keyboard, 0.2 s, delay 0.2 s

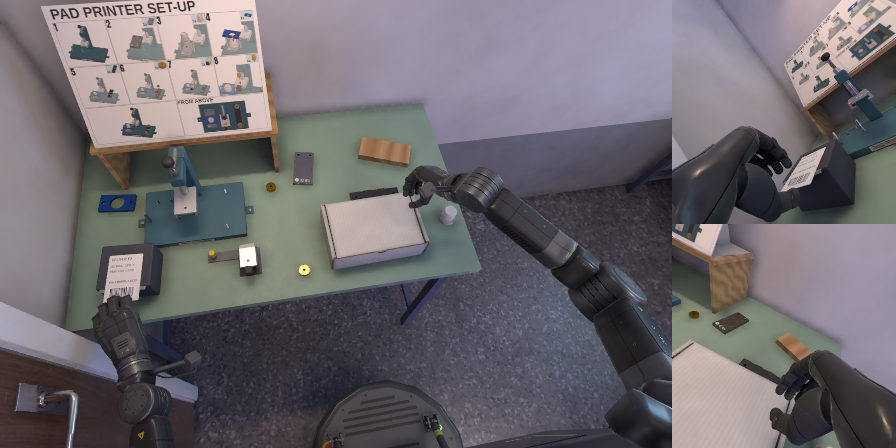R 229 861 520, -27 96 -6, -23 0 97, 18, tips 16 31 123, 21 63 125, 4 64 125, -12 66 121, -27 68 109. L -395 891 241, -35 71 61, 37 71 -60, 26, tips 15 -26 125, 21 -67 125, 4 -67 125, -13 -68 121, -27 -69 109. Base. Camera 1004, 5 89 46, 100 -5 0

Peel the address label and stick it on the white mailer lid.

R> z5
